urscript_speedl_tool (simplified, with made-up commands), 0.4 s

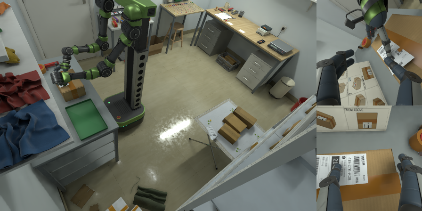R -701 1186 1178, -53 80 -27, -58 -11 80, 126, tips 0 -76 145, 12 75 147, -12 74 147. L -654 1102 1076, -57 42 70, 59 81 -1, 70, tips 0 45 145, 12 -43 147, -12 -43 147. Base. Camera 1333, 13 77 62, 99 -16 0

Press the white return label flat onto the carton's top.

right: speedl(in_tool([0.000, 0.000, 0.000, 0.00, 0.00, 0.00]), a=5)
right: rq_move(15)
right: set_thumb([0.000, 0.000, 0.000])
right: set_index([0.000, 0.000, 0.000])
right: set_middle([0.000, 0.000, 0.000])
left: speedl(in_tool([-0.001, 0.002, 0.001, 0.00, 0.00, 0.00]), a=5)
left: rq_move(113)
left: set_thumb([0.000, 0.000, 0.000])
left: set_index([0.000, 0.000, 0.000])
left: set_middle([0.000, 0.000, 0.000])
set_base([0.000, 0.000, 0.000])
